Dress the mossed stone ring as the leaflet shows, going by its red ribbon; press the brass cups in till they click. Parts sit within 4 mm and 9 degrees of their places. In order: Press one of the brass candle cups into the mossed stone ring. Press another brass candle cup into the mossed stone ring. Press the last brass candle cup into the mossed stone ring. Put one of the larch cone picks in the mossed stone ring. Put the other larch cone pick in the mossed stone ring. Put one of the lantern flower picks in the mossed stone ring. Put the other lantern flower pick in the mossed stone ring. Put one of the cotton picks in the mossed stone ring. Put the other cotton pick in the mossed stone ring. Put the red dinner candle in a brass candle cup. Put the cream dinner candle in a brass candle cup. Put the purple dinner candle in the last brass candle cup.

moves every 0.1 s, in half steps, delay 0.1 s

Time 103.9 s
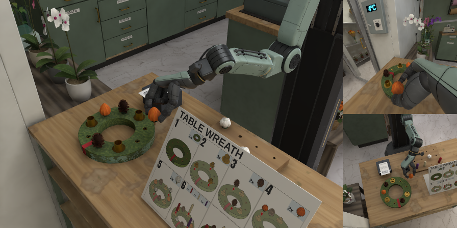C538 R481666461458577452425501566020t520528649i521581650m508553576r486552568e596647520

R439560511
R461558506500504500500
R480552504
R493542501
R500526500
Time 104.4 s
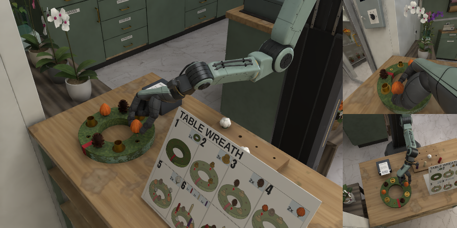C538 R470680463457577453427500568020t520528649i521581650m508553576r486552568e591645519

hold
hold
R502506499
R500510500
R500510500
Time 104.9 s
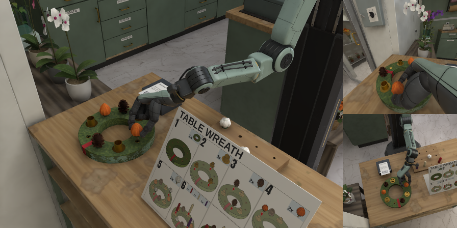C538 R470682463457577453427500568020t520528649i521581650m508553576r486552568e591645519

R500512500
R500512500
R500514500
R500516500
R500516500
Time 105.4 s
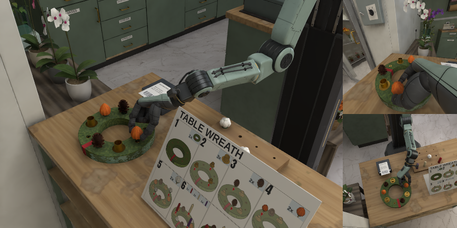C538 R470686463457577453427500568020t520528649i521581650m508553576r486552568e591645519

R500512500
R500510500
hold
hold
hold
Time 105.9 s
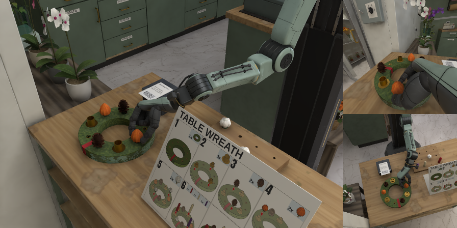C538 R470688463457577453427500568020t520528649i521581650m508553576r486552568e591645519

Rt501506499i500495499
Rt501500500i500499500
R500498500t500499500i500501500
hold
Rt500499500i500501500
R500498500
